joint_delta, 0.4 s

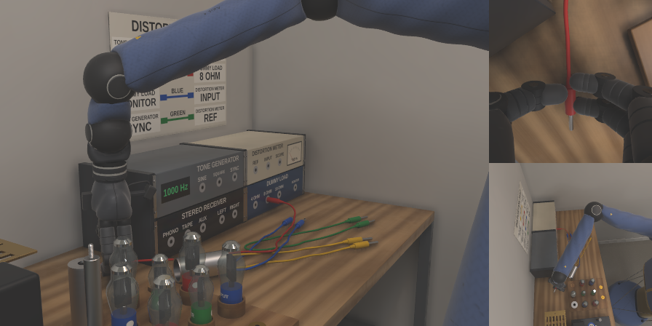R joints 105 7 -119 87 -65 10 8, 829 78 23, 9 -2 -100, -95 31 -9, 4, tips 0 -15 157, 15 8 159, -15 14 159. Torso joints 677. Base. Camera -6 528 403, 71 -68 -19, -69 -72 0

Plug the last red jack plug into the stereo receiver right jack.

R530500516503477542514497t500514492i500489494m500490495 B500500500
